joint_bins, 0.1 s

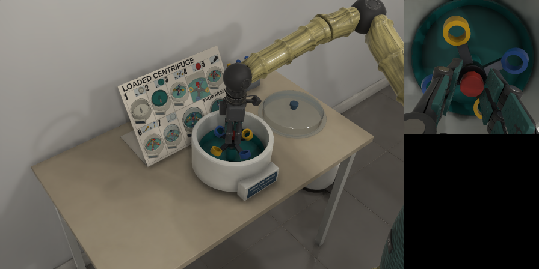R joints 127 56 53 112 106 78 -149, 683 -314 147, 1 -1 -100, -28 96 -1, 37. Torso joints 507. Base. Camera 508 734 1146, 19 -70 -69, -96 -27 1

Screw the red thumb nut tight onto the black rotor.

128 128 128 128 128 128 128 0 128 128 128 128
